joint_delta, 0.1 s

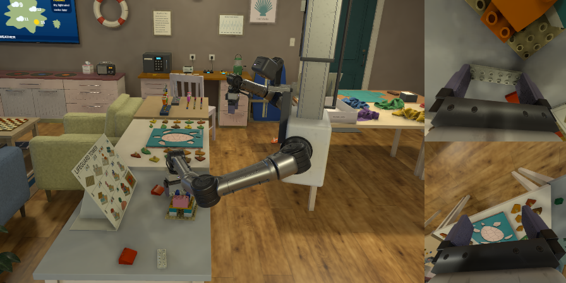R joints 107 74 -82 110 -77 111 -141, 420 -420 292, 0 0 -100, 0 100 0, 94. L joints 69 30 -76 87 72 -93 6, 574 144 19, 0 0 -100, 76 65 0, 89. Torso joints 280. Base. Camera 65 1511 832, 22 -91 -36, -97 -25 2

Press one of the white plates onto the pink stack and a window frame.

L500500500500500500498490 B500500500
